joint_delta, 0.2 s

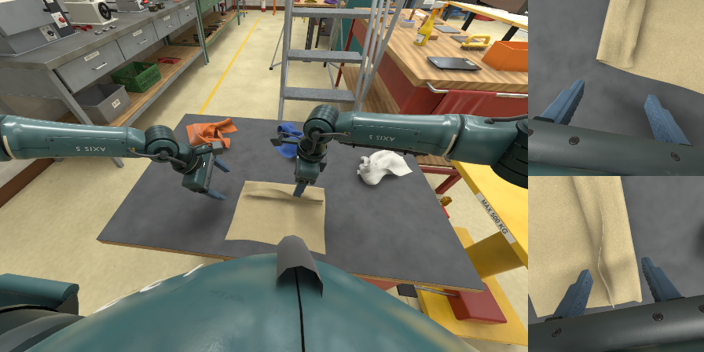R joints 86 23 -100 93 -96 72 -19, 475 -42 867, 8 10 -99, 100 0 8, 65. L joints 94 58 -118 114 -97 37 -35, 451 173 859, 26 -42 -87, -96 -5 -26, 79. Torso joints 380. Base. Head 7 49. Camera 107 10 1305, 65 8 -75, 13 -99 0

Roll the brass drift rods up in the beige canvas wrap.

R495458500451516520495500 L480515527438687526322500 B500500500
